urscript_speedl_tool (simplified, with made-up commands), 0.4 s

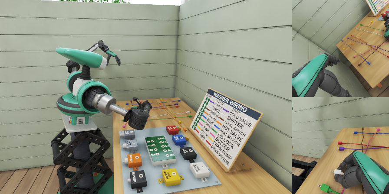R -153 581 1235, -69 71 -13, -18 0 98, 2, tips 16 34 124, 16 58 125, 7 44 72, -10 40 64, -21 39 58. L -319 214 1648, 0 100 0, -100 0 -1, 96, tips 15 12 123, 21 -106 124, 4 -106 125, -13 -107 122, -28 -104 102. Base. Camera 594, 0 32 95, 100 0 0

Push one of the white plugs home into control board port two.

right: speedl(in_tool([0.012, 0.001, -0.017, 0.00, 0.00, 0.00]), a=5)
right: rq_move(255)
right: set_thumb([-0.002, -0.003, 0.003])
right: set_index([-0.002, 0.006, 0.005])
right: set_middle([0.000, 0.001, -0.009])
right: set_ring([0.000, 0.000, -0.009])
right: set_little([-0.001, 0.000, -0.008])
left: speedl(in_tool([0.000, 0.000, 0.000, 0.00, 0.00, 0.00]), a=5)
left: rq_move(0)
left: set_thumb([0.000, 0.000, 0.000])
left: set_index([0.000, 0.000, 0.000])
left: set_middle([0.000, 0.000, 0.000])
left: set_ring([0.000, 0.000, 0.000])
left: set_little([0.000, 0.000, 0.000])
set_base([0.000, 0.000, 0.000])
